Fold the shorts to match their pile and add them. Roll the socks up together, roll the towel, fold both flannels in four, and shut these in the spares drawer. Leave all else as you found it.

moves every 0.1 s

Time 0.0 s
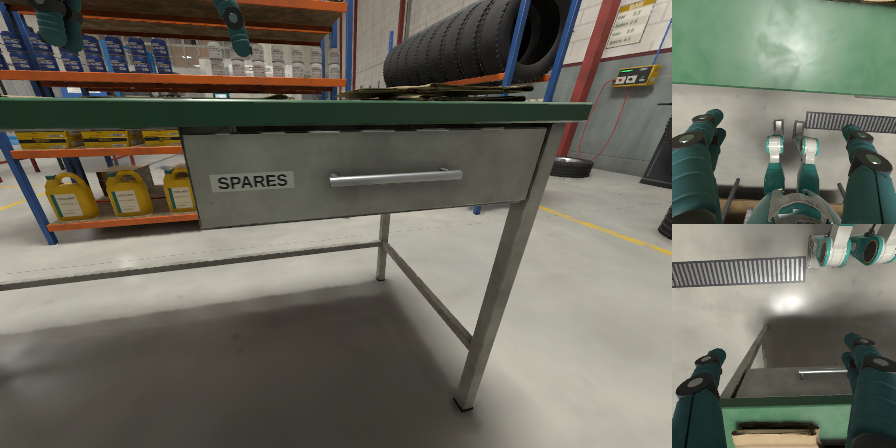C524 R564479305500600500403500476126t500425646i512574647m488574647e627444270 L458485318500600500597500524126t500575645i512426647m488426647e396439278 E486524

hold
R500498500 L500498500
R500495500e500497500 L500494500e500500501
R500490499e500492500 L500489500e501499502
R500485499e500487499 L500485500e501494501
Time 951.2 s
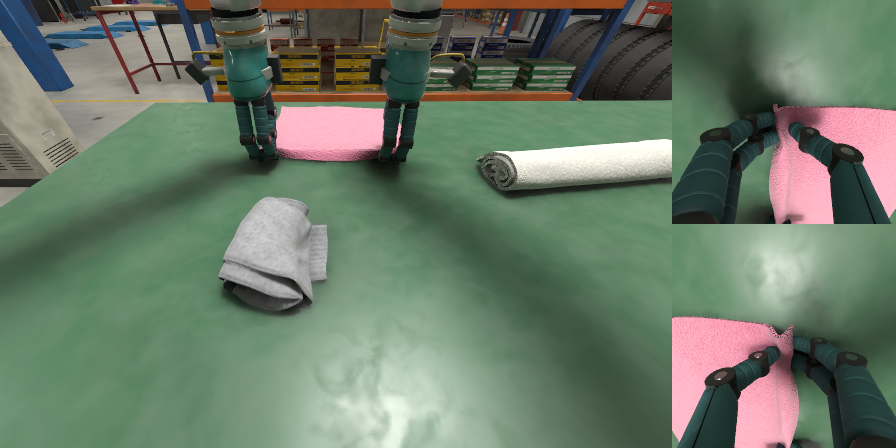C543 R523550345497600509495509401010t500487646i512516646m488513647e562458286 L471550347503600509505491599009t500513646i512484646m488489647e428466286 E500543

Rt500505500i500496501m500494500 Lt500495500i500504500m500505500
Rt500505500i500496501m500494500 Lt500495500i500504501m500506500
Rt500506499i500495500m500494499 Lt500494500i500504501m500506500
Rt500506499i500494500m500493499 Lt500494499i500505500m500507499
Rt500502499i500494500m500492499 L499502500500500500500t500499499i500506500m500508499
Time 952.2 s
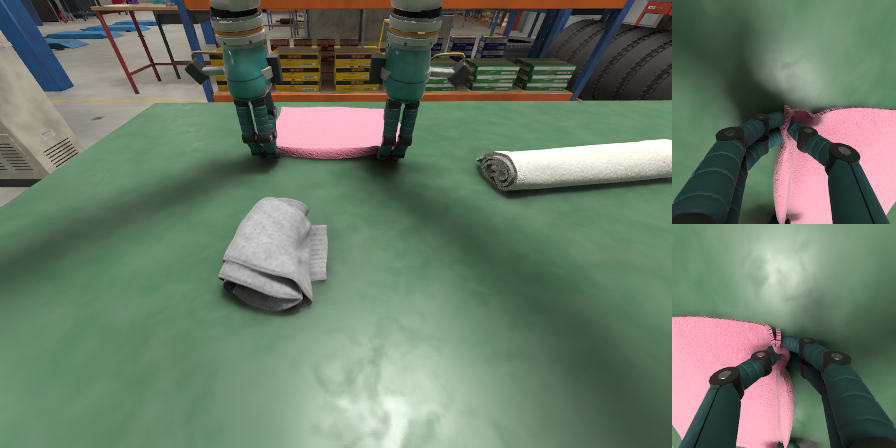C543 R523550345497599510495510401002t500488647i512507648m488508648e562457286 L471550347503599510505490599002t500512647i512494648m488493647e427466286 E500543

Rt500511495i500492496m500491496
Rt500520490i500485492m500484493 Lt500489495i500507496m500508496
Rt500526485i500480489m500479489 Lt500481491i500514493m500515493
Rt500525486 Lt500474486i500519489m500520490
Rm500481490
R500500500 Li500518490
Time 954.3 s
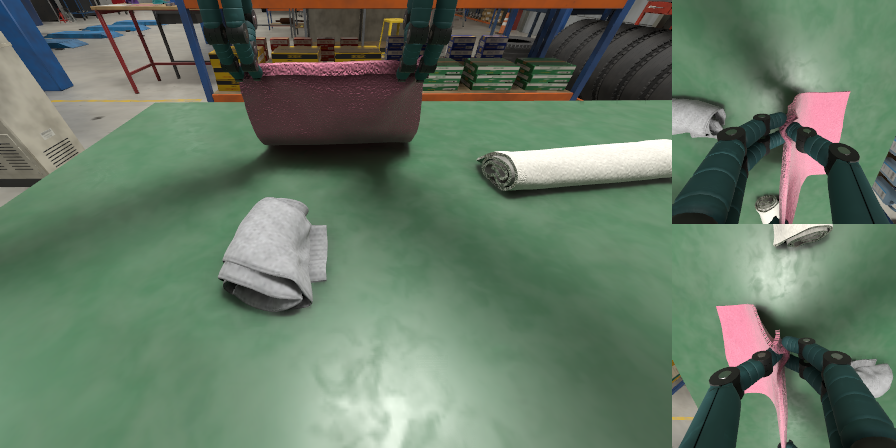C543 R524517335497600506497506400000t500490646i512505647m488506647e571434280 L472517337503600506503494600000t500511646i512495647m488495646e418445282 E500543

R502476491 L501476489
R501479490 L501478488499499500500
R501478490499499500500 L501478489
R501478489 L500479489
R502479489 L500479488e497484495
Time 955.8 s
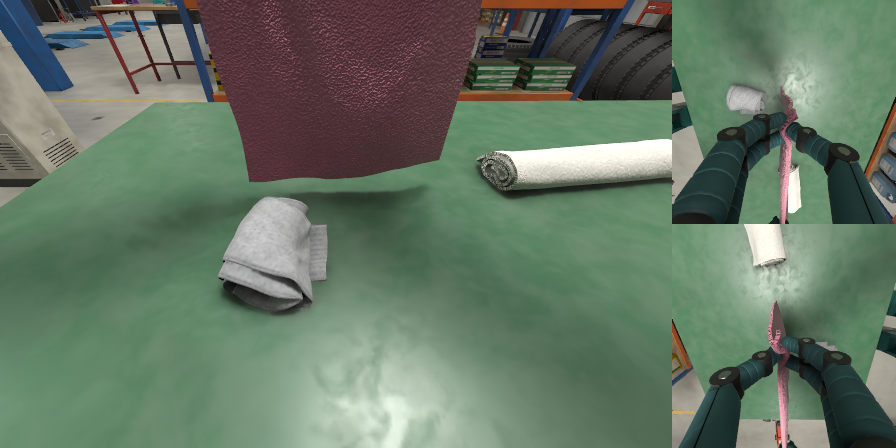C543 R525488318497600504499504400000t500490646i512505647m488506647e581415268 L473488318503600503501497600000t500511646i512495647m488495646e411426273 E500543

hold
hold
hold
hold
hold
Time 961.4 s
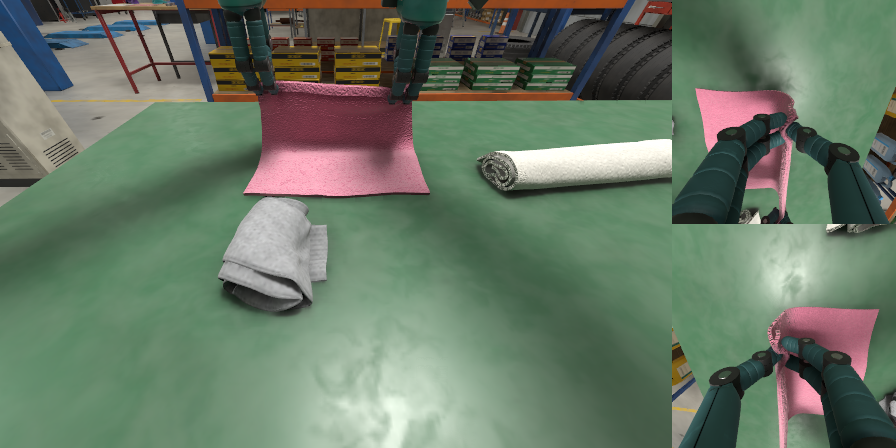C543 R525530352497599515499515401000t500490646i512505647m488506647e565448284 L473527352503599515501485599000t500511646i512495647m488495646e427454285 E500543

hold
L500500500
L500501499
R501502496501500500500 L500503495501500500500
R501504492502499500500 L500505491502499500500
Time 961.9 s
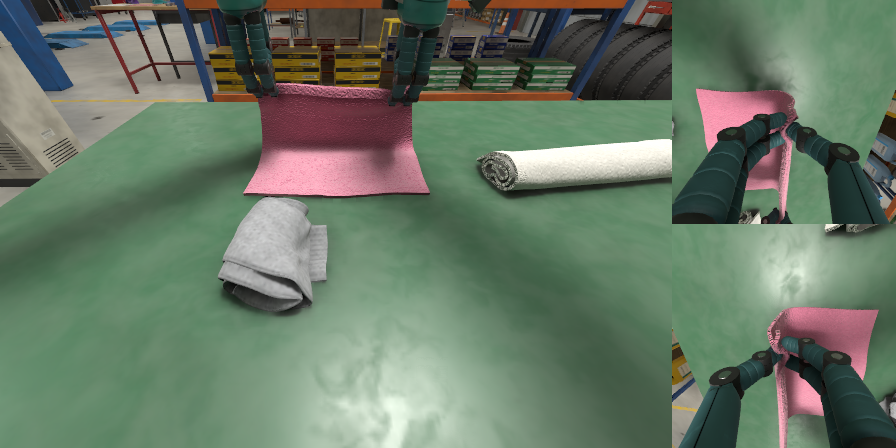C543 R525531350497599516500516401000t500490646i512505647m488506647e566447284 L473528350503599516500484599000t500511646i512495647m488496646e426453285 E500543

R501505490502499500500e506490497 L500506487502499500500e490492497
R500505488502499500500 L500507486502499500500
R500506487502499500500 L500508485503499500500
R501508487502499500500 L500510485503498500500
R501508487503499500500 L501510485502499500500
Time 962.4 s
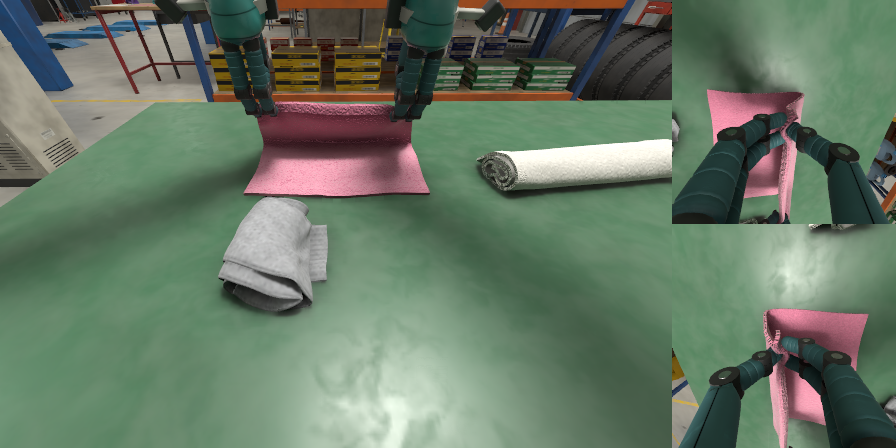C543 R525534344497598520502520402000t500490646i512505647m488506647e569442283 L474532343502598521498479598000t500511646i512495647m488496646e420450284 E500543

R501510486503498500500 L500511485502499500500
R501511486503499500500 L500512484503499500500
R502511487503499500500 L501513484503499500500
R501510487503499500500 L500513485503499500500
R501511486502499500500 L500513485502499500500
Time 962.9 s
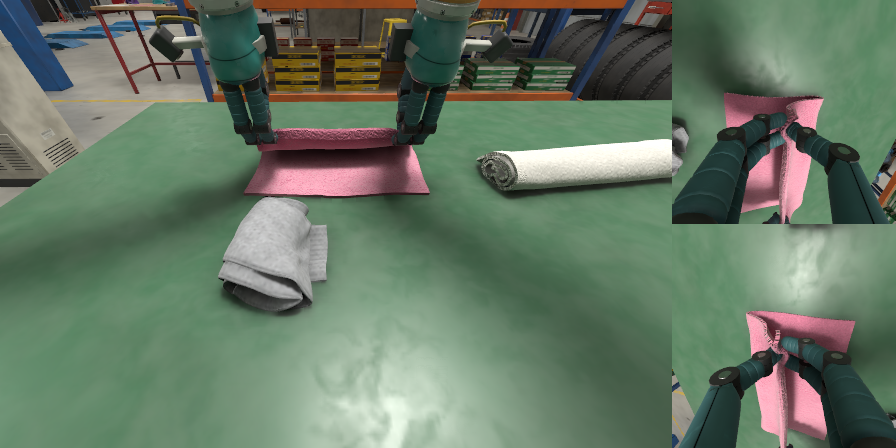C543 R525540336496596526504526404000t500490646i512505647m488506646e571439282 L474539334502596526496474596000t500511646i512495647m488496646e417450283 E500543

R501511487501500500500 L500512486501500500500
R501510488501502500500 L501512487501502500500
R501509489500503500500 L501512488500503500500
R501508490499504500500 L500511488499503500500
R501508491499504500500 L500509490499503500500
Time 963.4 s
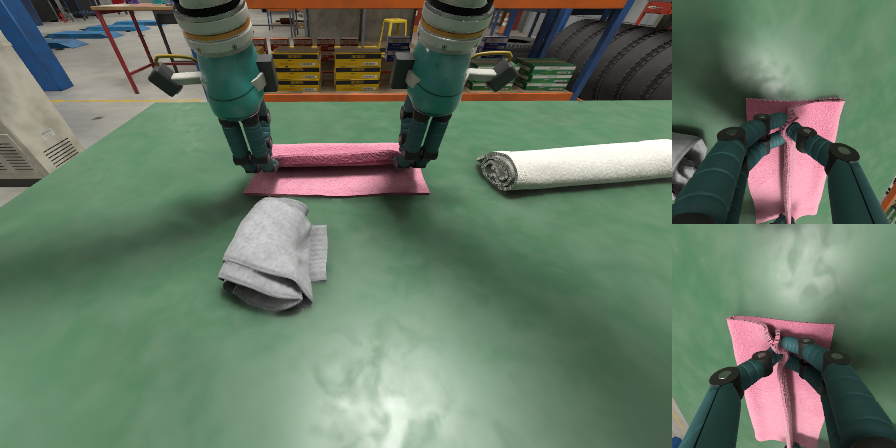C543 R526546330497596527499526404000t500490646i512505646m488506646e570438282 L474546327503596526500474596000t500511646i512495647m488496646e415452282 E500543

R501508492499503500500e502504501 L500508491499503500500
R500504495 L500505495499502500500
L500502498
hold
hold
R501501500
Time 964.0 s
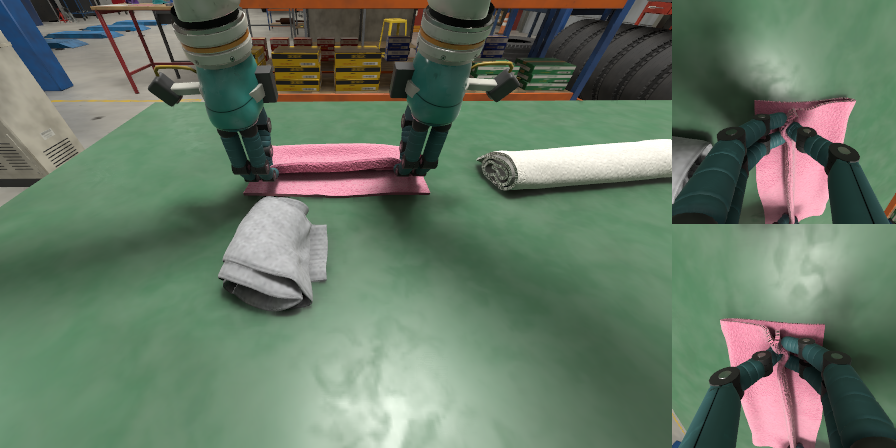C543 R526547328498597526498526403000t500490646i512505646m488506646e570439282 L474547325504597525502474597000t500511646i512495647m488496646e415453282 E500543

hold
R501500501498500500500t500521488i500485492m500485492 L499501500498500500500t500480489i500514492m500514493
R500500501494500500500t500506495i500500497m500499497 L499501501494500500500t500494495i500500497m500499497
R500501502491500500500t500488499i500517500m500516500 L500501502491500501500t500512499i500483500m500482500
R500502502490500500500t500481500i500522500m500519500 L500501502490500501500t500518500i500478500m500481500
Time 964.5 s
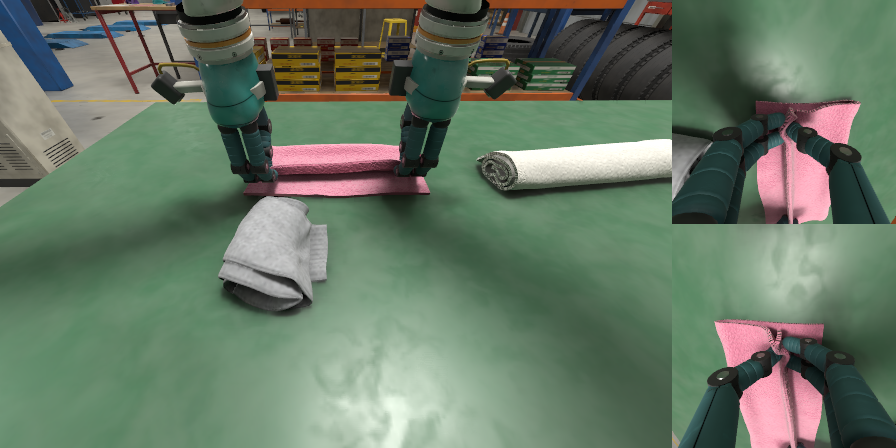C543 R526547329498598518498518402003t500489644i512508645m488509646e571442283 L474548326503598517503482598002t500512644i512492645m488492645e416454283 E500543

R500502501489500500500t500479501i500523501m500522501 L500501502489500500500t500521501i500477501m500476501
R499501500487500500500t500487501i500513501m500513501 L500501501488500500500t500512501i500487501m500486501
R499501500488500500500t500496500i500505500m500506500 L500501500488500500500t500504500i500495500m500493500
R499502499491500501500m500501500 L500501499490500500500m500499500
R499501497494500501500i500499500 L500501497494500500500t500499500
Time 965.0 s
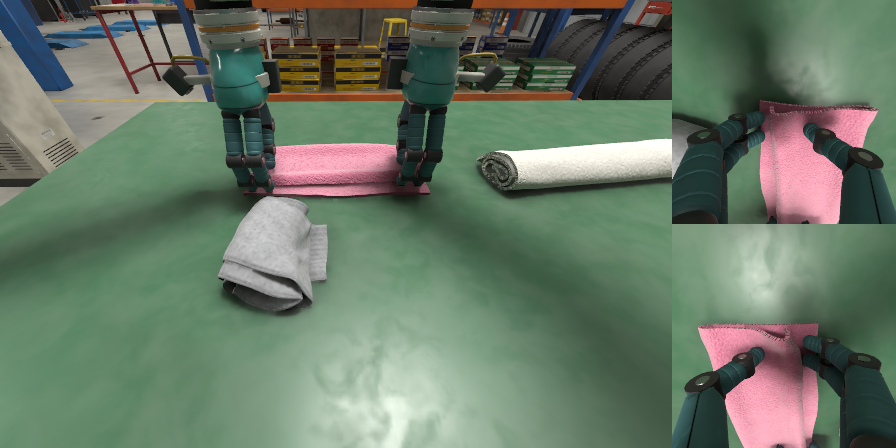C543 R526548328497600497498497400042t500470645i512529647m488529647e571451284 L474548325503600496503504600041t500530645i512472647m488471646e420459284 E500543

R500501496497500500500 L501502496
R500500497t500501500 L500500497
R500499497 L500499497t500499500
R500496498502500500500 L499496497501500500500
R500492498503500500500 L500492497503500500500
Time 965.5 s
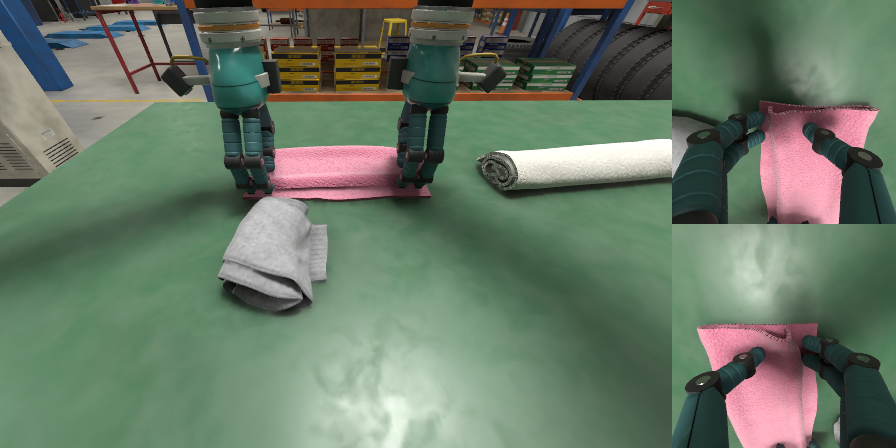C543 R526548327497600495498495400041t500471645i512528647m488529647e572450284 L474548323503600495503505600040t500529645i512472646m488471646e419459284 E500543

R500486498503500500500 L500486499504500500500
R501481500503500500500 L500481501503500500500
R501479503 L500480503502500500500e499484498
R500481506501500500500 L500481506
R500487506 L500486506
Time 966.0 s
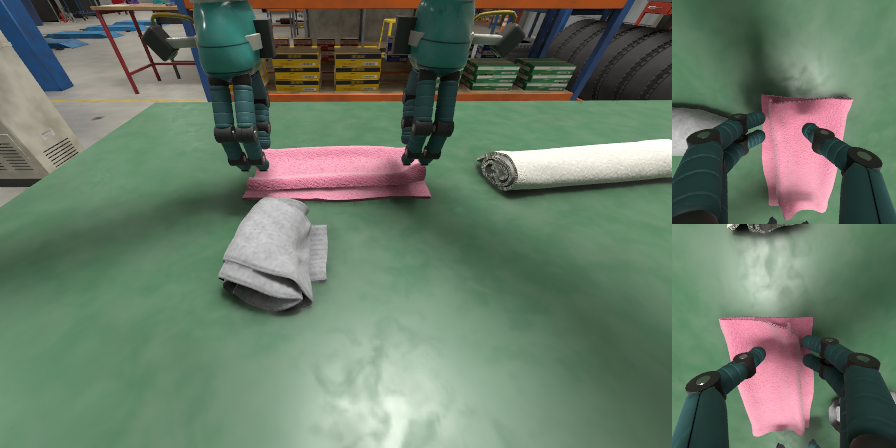C543 R526538328497600500498500400040t500471645i512528647m488529647e574443282 L474538325503600500503500600040t500529645i512472646m488471646e417451283 E500543

R500494503 L500494503
L500499501
hold
hold
R499504497t500501500i500498500m500498500
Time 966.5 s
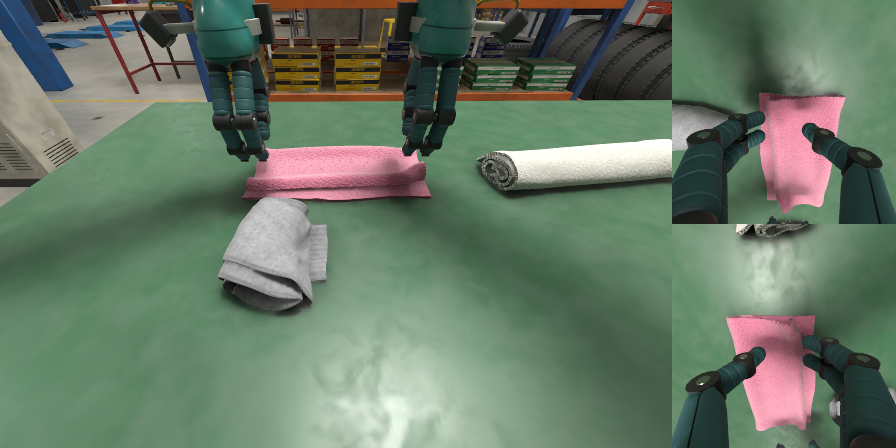C543 R526536328497600500498500400040t500471645i512528647m488529647e574443282 L474537325503600500503500600040t500529645i512472646m488471646e418451283 E500543

R498507495t500508498i500493498m500493498
R498510494t500502500i500498500m500498500
R498511494499500500500t500509498i500493499m500493499
R499512495t500499501i500501501m500500501
R500512498t500504500i500497500m500497500
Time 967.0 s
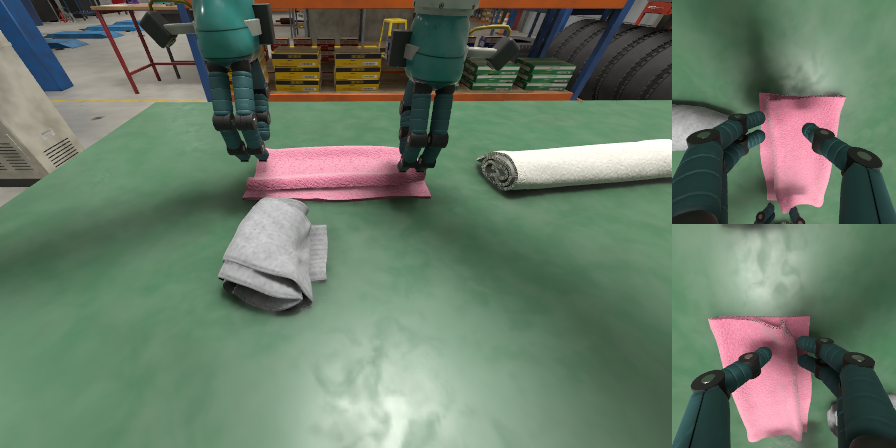C543 R525542325497600499498499400029t500477644i512523646m488523646e573445283 L474537325503600500503500600040t500529645i512472646m488471646e418451283 E500543

R500512499t500497502i500502501m500502501
R500512499t500498501
R500512499
R500510500t500498500
R500505501i500501500
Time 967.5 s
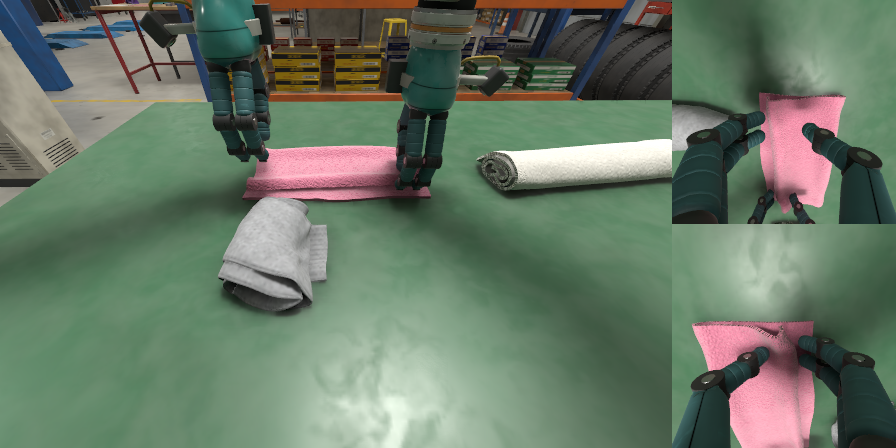C543 R525548325497600499498499400032t500475646i512524647m488524647e572449284 L474537325503600500503500600040t500529645i512472646m488471646e418451283 E500543

hold
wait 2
Rt500505500i500494500m500494500
hold
Rt500505500
Rt500505500i500494500m500494500
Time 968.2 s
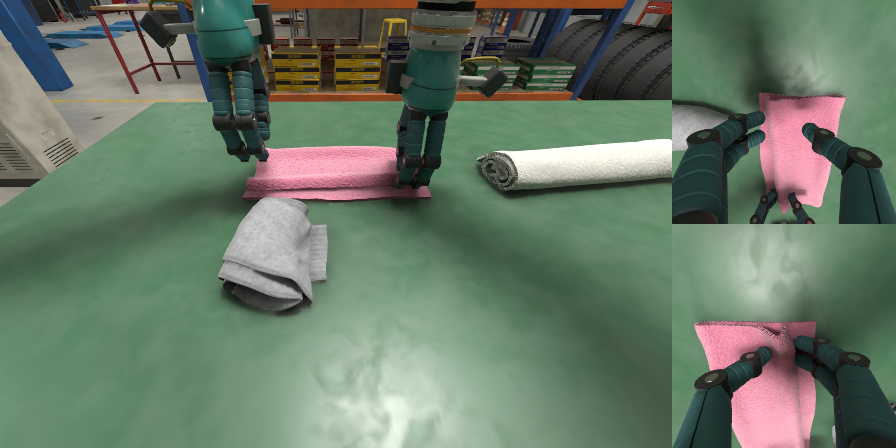C543 R525548325497600499498499400024t500479646i512519647m488519647e572449284 L474537325503600500503500600040t500529645i512472646m488471646e418451283 E500543

Rt500505500i500494500m500494500
R500500500499500500500t500505500i500494500m500494500
Rt500505500i500494500m500494500
Rt500505500i500494500m500494500
Rt500505500i500494500m500494500
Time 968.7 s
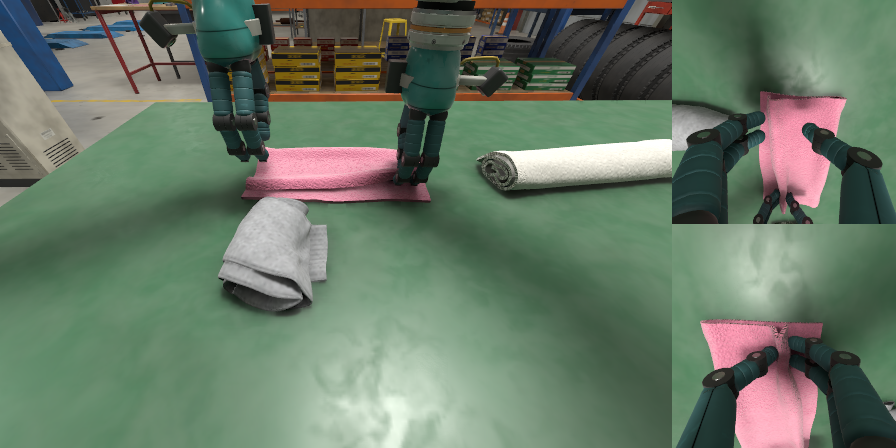C543 R525548325497600498498498400010t500485646i512512647m488512647e572449284 L474537325503600500503500600040t500529645i512472646m488471646e418451283 E500543

Rt500506500i500494500m500494500
R500499499506500500500t500506499i500493499m500493499
R500496499513500500500t500502499i500492499m500492499
R501494499516500500500i500491498m500495498
R501494498517500500500t500504498i500496498m500495498
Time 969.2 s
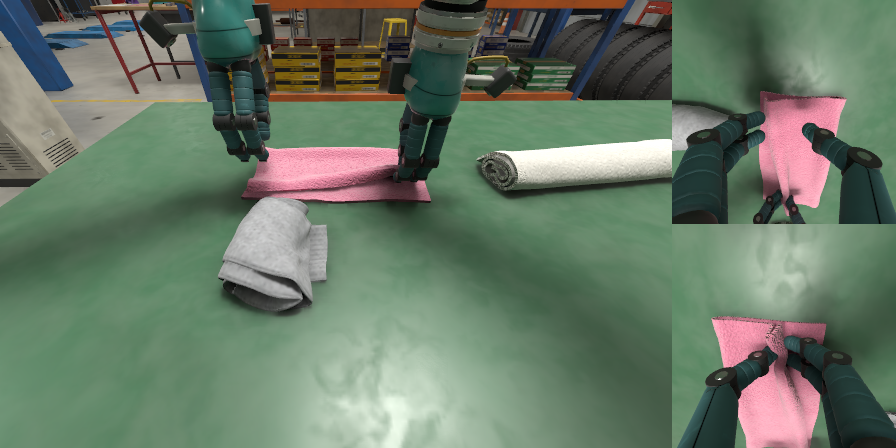C543 R525547325497599514498514401007t500484647i512507648m488509649e572442282 L474537325503600500503500600040t500529645i512472646m488471646e418451283 E500543

R500494499517500500500t500514495i500491495m500489495e499482495
R499495499516500500500t500523490i500485492m500483492e505493497
R500497499516500500500t500528486i500480489m500478489e508501499
R500498499517500500500t500524487
R499500499516500500500m500481490
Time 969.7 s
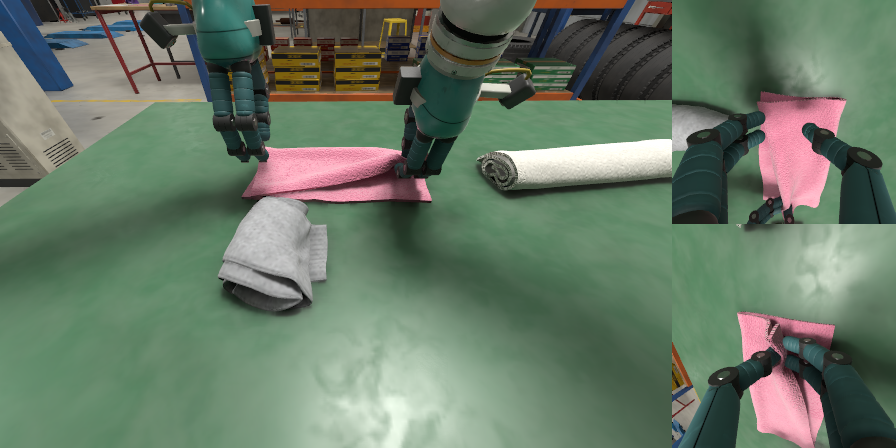C543 R525544325498589545498545411000t500489645i512506647m488506647e574439281 L474537325503600500503500600040t500529645i512472646m488471646e418451283 E500543

R499502499514500500500
R500502499511500500500i500481490
R500501500507500501500
R500501500504500501500
R500501500
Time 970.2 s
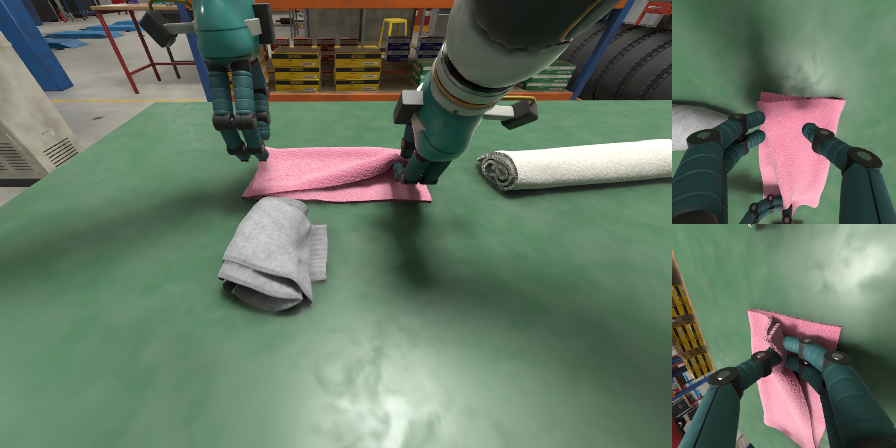C543 R525545325497580560498560420000t500489645i512506647m488506647e577444282 L474537325503600500503500600040t500529645i512472646m488471646e418451283 E500543

hold
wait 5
R500501500
hold
hold
hold
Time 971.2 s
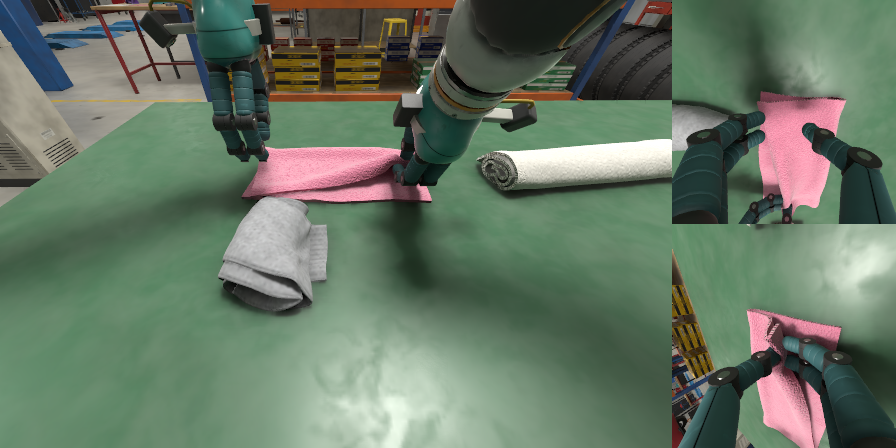C543 R525545325497580560498560420000t500489645i512506647m488506647e577445282 L474537325503600500503500600040t500529645i512472646m488471646e418451283 E500543

R500500495503500499500t500520489i500485492m500485492
R500500491506500499500t500504496i500500497m500501497e498505501
R500500492503500500500t500486500i500518500m500518500e498501500
R500500495497500501500t500479500i500518500m500522500e499495499
R500501497490500500500t500477501i500524500m500524500
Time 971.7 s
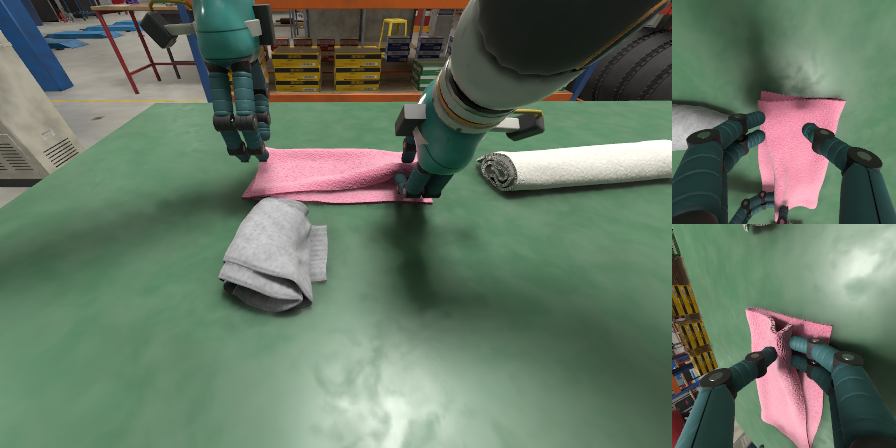C543 R525545322497578562498562422021t500480645i512518646m488518646e576445282 L474537325503600500503500600040t500529645i512472646m488471646e418451283 E500543

R501500500486500500500t500487500i500514500m500513500
R500498501485500500500t500496500i500507500
R500499500485500500500
R500499500487500500500e498493499
R500500500488500500500t500501500e503501500
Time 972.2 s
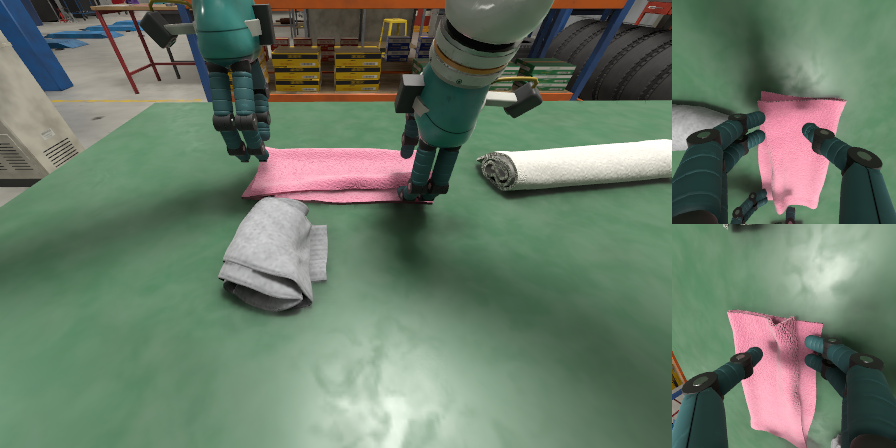C543 R525545322497592539498539408046t500468645i512531647m488531646e574438281 L474537325503600500503500600040t500529645i512472646m488471646e418451283 E500543

R500501499488500500500
R500500499487501500500
R499502498485501500500
R500503497484500500500
R500504497485499501500
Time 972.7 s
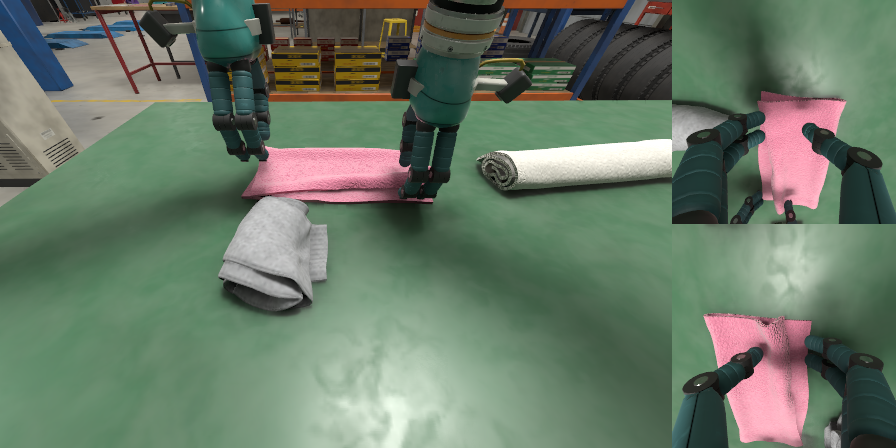C543 R525546320497599514497514401045t500468645i512530647m488531646e575442282 L474537325503600500503500600040t500529645i512472646m488471646e418451283 E500543

R500504497488500501500
R500503496490500500500
R499502496492500500500
R499498497495500500500
R500493498499500500500
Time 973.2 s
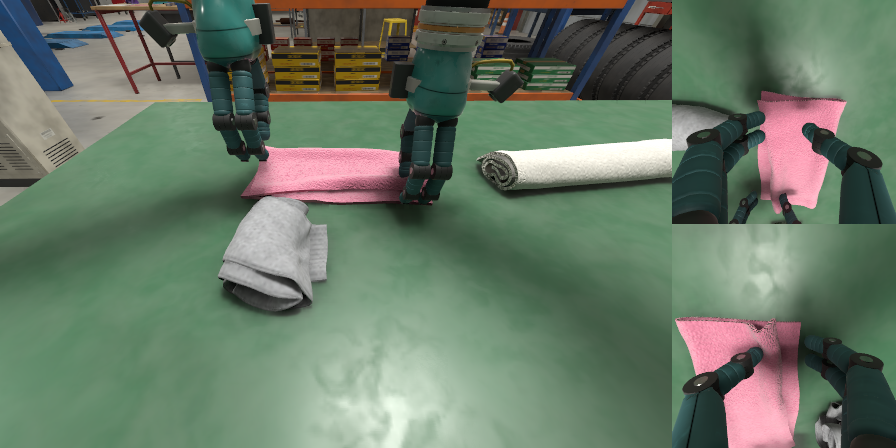C543 R525547318496600496498496400045t500468645i512530647m488531646e576448283 L474537325503600500503500600040t500529645i512472646m488471646e418451283 E500543

R501486500502500500500
R500481502504500500500
R500479508
R500481512
R500489509
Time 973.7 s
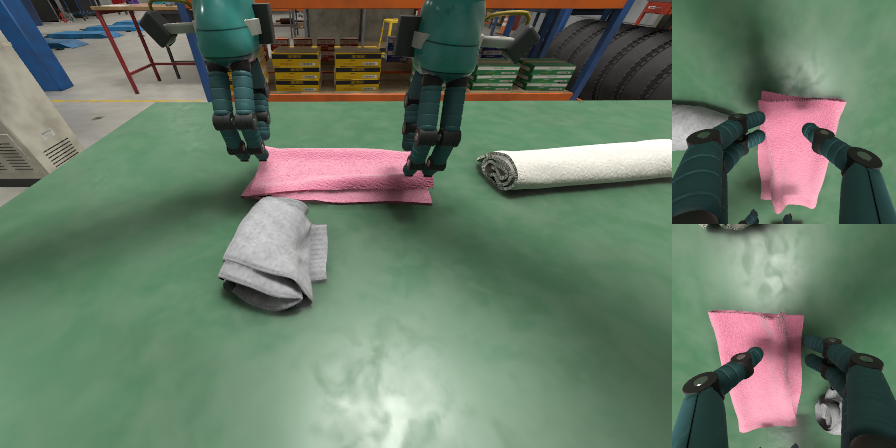C543 R525538321496600500498500400045t500468645i512530647m488531646e577442281 L474537325503600500503500600040t500529645i512472646m488471646e418451283 E500543

hold
hold
R500500500
R500499500500501500500t500499500i500502500m500501500 L499499500
R498497500501504500500 L494497499
R496495501501508500500 L489495498
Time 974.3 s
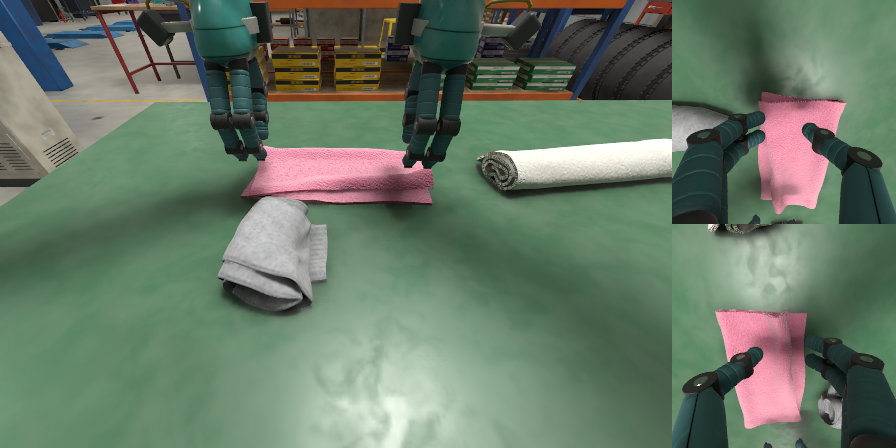C543 R524536322496600501495500400047t500468645i512531647m488531646e577441281 L473536325503600500503500600040t500529645i512472646m488471646e416450283 E500543

R494493501500510499500t500499500 L486494497
R493493500500511499500 L485494497
R492494500501512500500 L484493497
R492495501501513500500 L484493496
R491495501501513499500 L483492495
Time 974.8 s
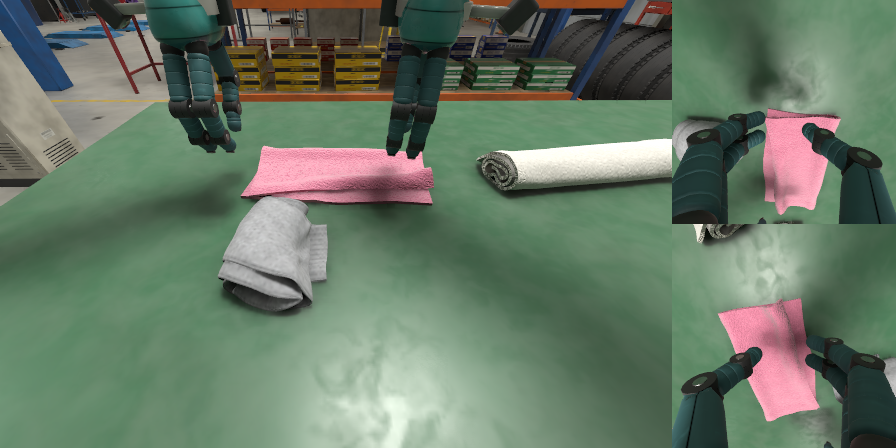C543 R521533322497600502473502404048t500467645i512532647m488532646e573438281 L465532324503600500503500600040t500529645i512472646m488471646e409447279 E500543

R490495501501514499500e486493500 L482492495
R488496502501514500500e485493500 L481492494
R487496503501515500500 L481492494
R486498501500515499500 L481493493
R485497503501515499500 L480491493
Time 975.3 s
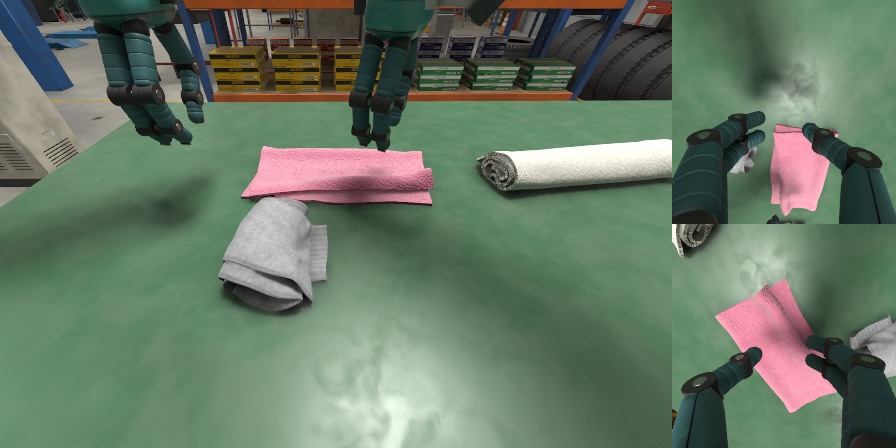C543 R514531323499600504448503415048t500467645i512532647m488532646e565435281 L454528320503600500503500600040t500529645i512472646m488471646e400444274 E500543

R484498503501515499500 L480491493
R484499502501516500500 L480492493
R483499503501516500500 L480492492
R483499503501516500500 L480492492
R482500503501516499500 L481493492
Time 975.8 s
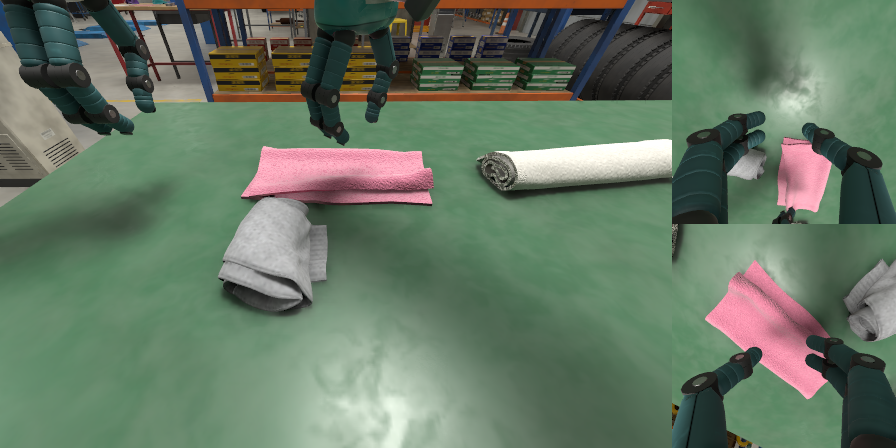C543 R505530325501600506424505435048t500467645i512532647m488532646e555436282 L443524316503600500503500600040t500529645i512472646m488471646e391441267 E500543

R482500503501516499500 L481493491
R481501503501515500500 L481493490
R480503504501515500500 L481493491
R479505504501515499500 L481493491
R479506504501514499500 L482494490
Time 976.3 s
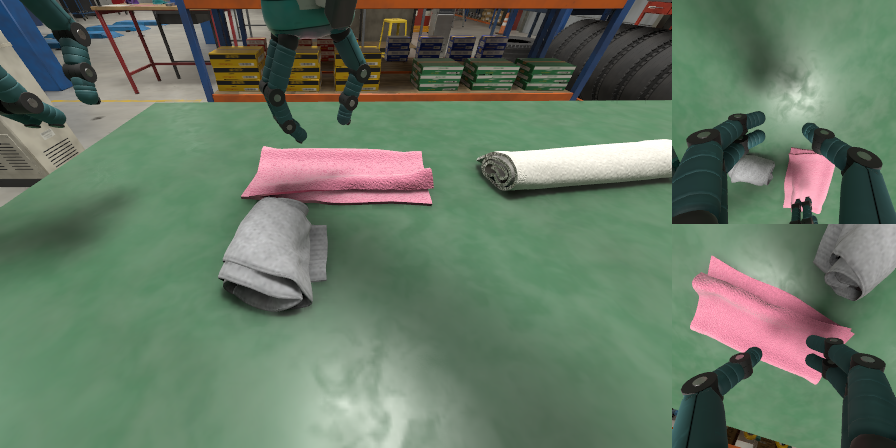C543 R494531327505600506409507460048t500467645i512532647m488532646e542439281 L432520311503600500503500600040t500529645i512472646m488471646e382439258 E500543

R478507505501514500500 L483494489e489493484
R478508505501514500500 L484494489
R478509505501513500500 L484494489
R478510505501512499500 L484495489
R478509505501512499500 L486495490
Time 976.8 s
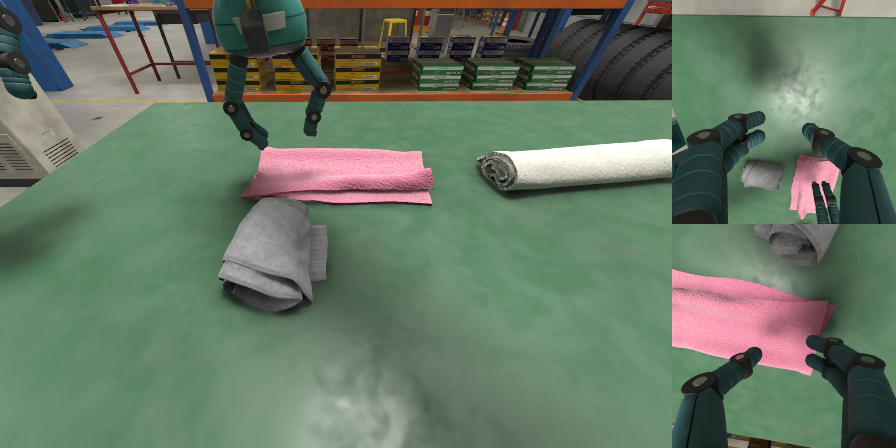C543 R482536330507600506401508485048t500467645i512532647m488532646e528450280 L423516305503600500503500600040t500529645i512472646m488471646e376437249 E500543

R479509505501512500500 L487496490
R480509505502511500500 L488496491
R483508504501509500500 L490496492
R490504502501505500500 L494498495
hold
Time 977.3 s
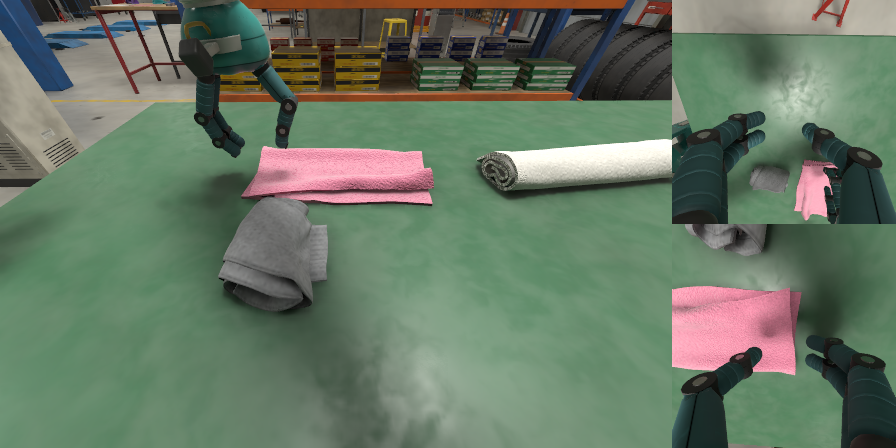C543 R473540332509599505400509503048t500467645i512532647m488532646e515465274 L418515300503600500503500600040t500529645i512472646m488471646e372437243 E500543

L500500500
hold
R499501500
R500504500
R501509500
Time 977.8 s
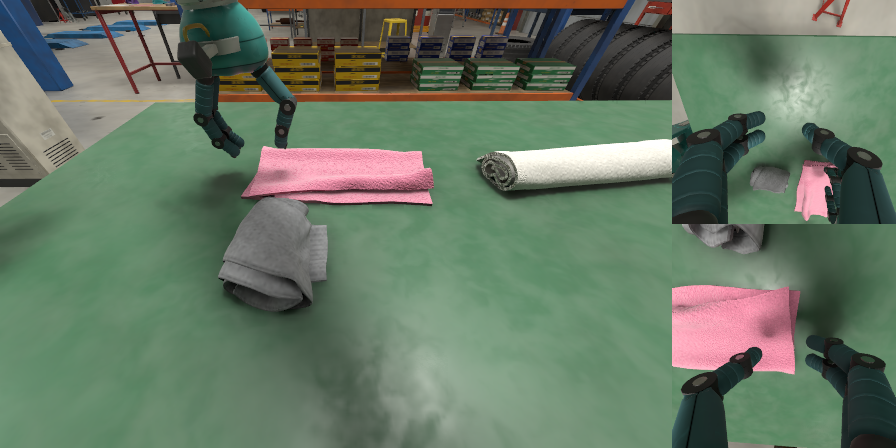C543 R473540332509599506400509503048t500467645i512532647m488532646e515465274 L417515300503600500503500600040t500529645i512472646m488471646e372437243 E500543

R502511500
R502513499
R502512500
R501512500
R502511500
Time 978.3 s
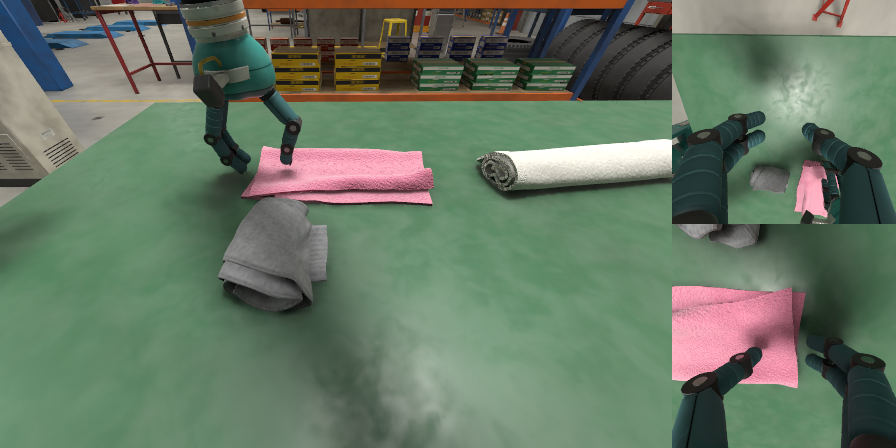C543 R474547332509599506400509503048t500467645i512532647m488532646e514470273 L417515300503600500503500600040t500529645i512472646m488471646e372437243 E500543

R502510500
R501506500
R500502500
hold
hold
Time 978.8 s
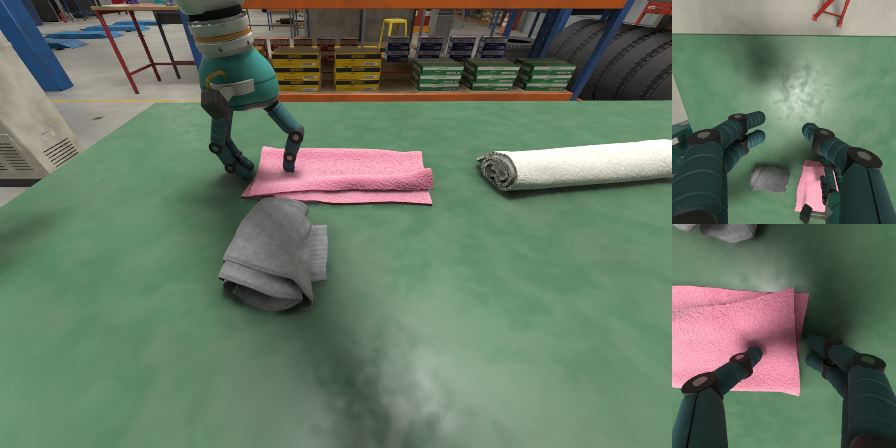C543 R474550332509599506400509503048t500467645i512532646m488532646e514472273 L417515300503600500503500600040t500529645i512472646m488471646e372437243 E500543

R501501500t500505500i500495500m500495500
R503501500500500499500
R504501500500500498500
R503501500500500498500t500505500i500496500m500495500
R503501500500500498500t500505500i500496500m500496500
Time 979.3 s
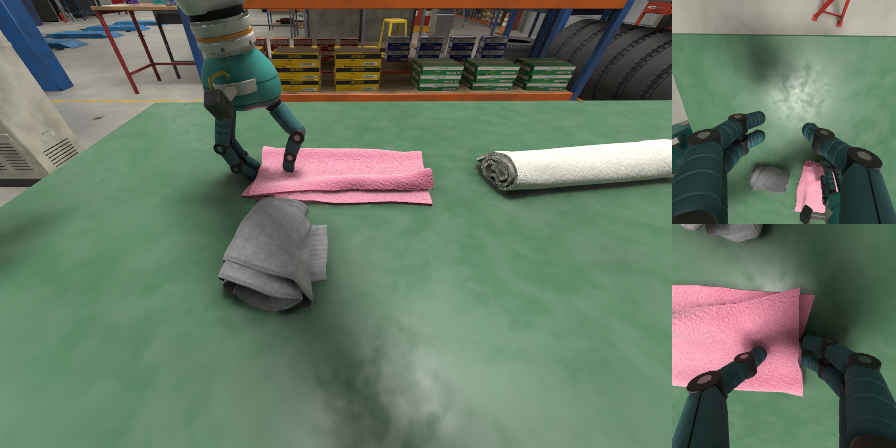C543 R476550332511599506401510503037t500473645i512527646m488526646e515472273 L417515300503600500503500600040t500529645i512472646m488471646e372437243 E500543

R504501499500500498500m500496500
R503501499500500498500t500505500i500496500m500495500
R503501500500500497500t500505500i500496500
R503501500500500497500i500496501m500495500
R503501500500500497500t500505500m500495500
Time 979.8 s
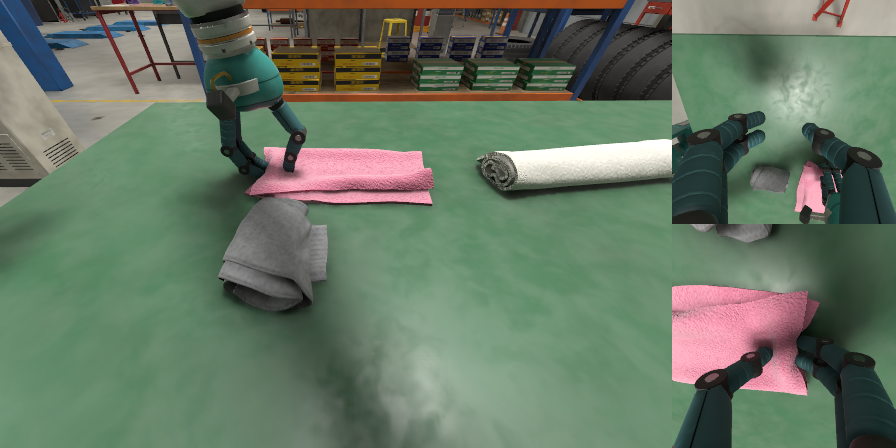C543 R478550332515599506401515504025t500479645i512522646m488520646e513474272 L417515300503600500503500600040t500529645i512472646m488471646e372437243 E500543

R503501499500500497500t500505500i500496501m500495500
Rt500505500i500496500m500495500
R502501498500500498500t500505500i500495500m500495500
Rt500505500i500495500m500495500
R502501500t500505500m500495500
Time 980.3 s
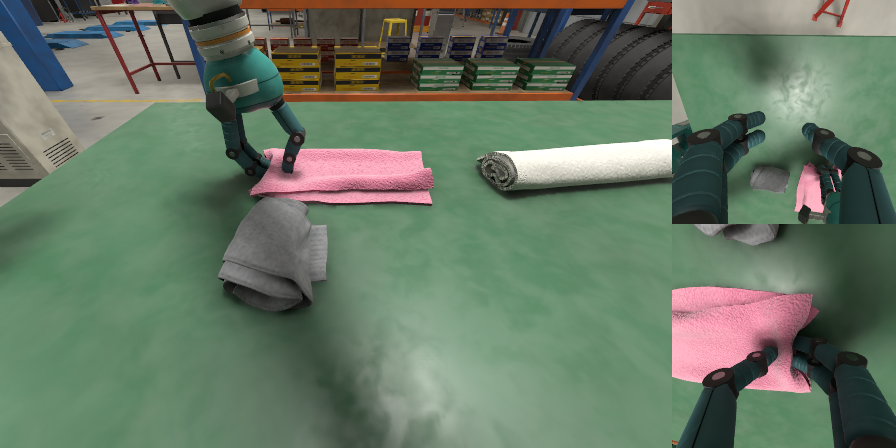C543 R478550332518598505402518504013t500485646i512516646m488514647e512475270 L417515300503600500503500600040t500529645i512472646m488471646e372437243 E500543

R503500502t500505500i500496500m500495500
R502500503500499501500t500506499i500495500m500494499
R502500501500500503500t500506499i500495500m500493499
R501500499500500503500t500502499i500494500m500493499
Ri500494499m500493499
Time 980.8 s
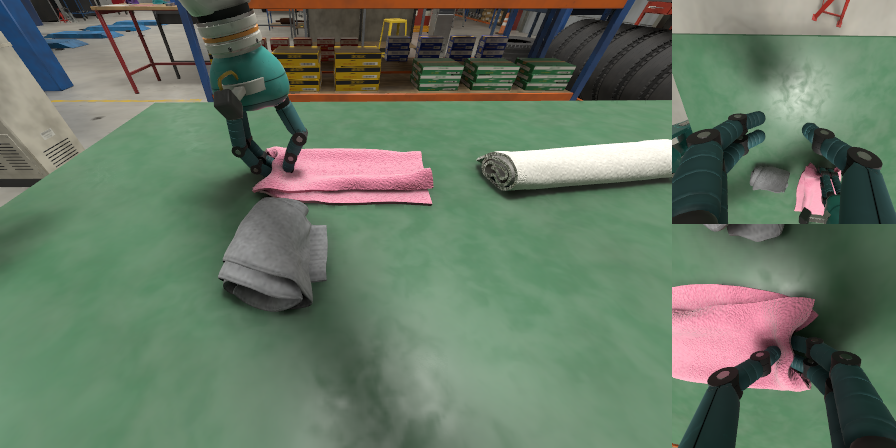C543 R479549332515599506401515503007t500487646i512513648m488510648e516470274 L417515300503600500503500600040t500529645i512472646m488471646e372437243 E500543

Ri500493499m500493499
Ri500493499m500492499
R501500501500500501500t500502499i500493499m500492499
R504496502500500503500i500493499m500492498
R507492501500500506500i500492499m500497498
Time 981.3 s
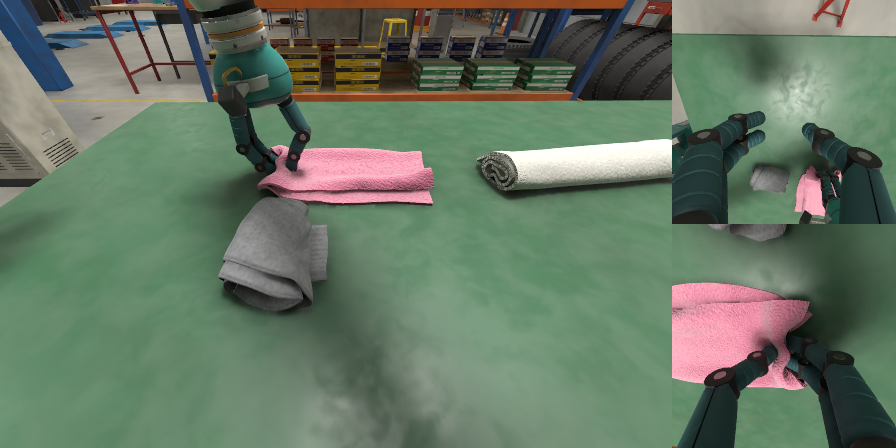C543 R480548332512599506401512503005t500485647i512508648m488505648e519467276 L417515300503600500503500600040t500529645i512472646m488471646e372437243 E500543

R508488500500500509500t500503499i500492499
R509486499500500510500i500497499m500497499
R510486499500500509500t500512495i500491495m500490496
R511486499499500507500t500520491i500485492m500483493
R513487500499500505500t500526486i500480489m500479489
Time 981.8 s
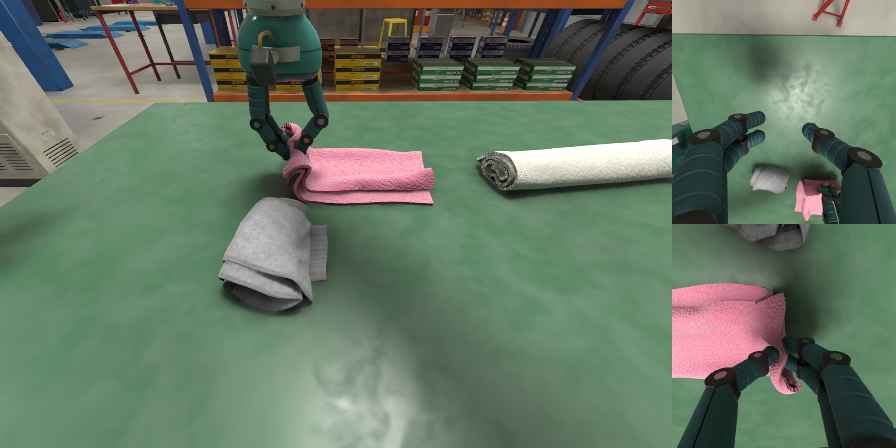C543 R485541332496600506400496503001t500486646i512505647m488503647e535451282 L417515300503600500503500600040t500529645i512472646m488471646e372437243 E500543

R514487500500500504500t500525487i500482490m500481490
R514487500500500504500
R514487500499500504500
R515487500499500505500
R515488500500500505500
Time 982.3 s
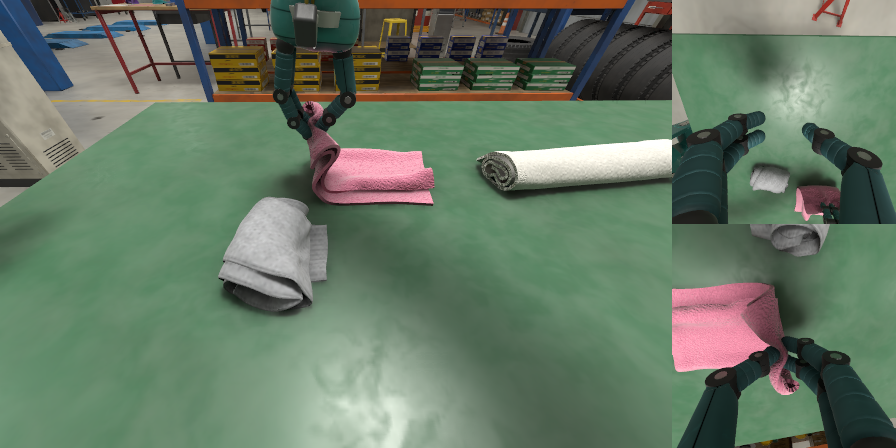C543 R493533332487599507401487503000t500487646i512504646m488502647e547443283 L417515300503600500503500600040t500529645i512472646m488471646e372437243 E500543

R515490500500500505500
R515490500499500505500
R515490500499501505500
R514492499500500505500
R512493499500500504500
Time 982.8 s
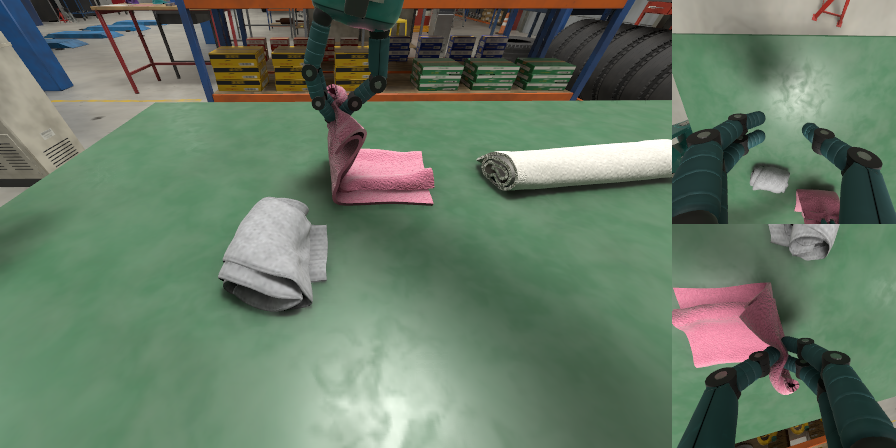C543 R501528331478597507402478503000t500487645i512504646m488502647e560438282 L417515300503600500503500600040t500529645i512472646m488471646e372437243 E500543

R511494500500500504500
R506496500
hold
hold
hold
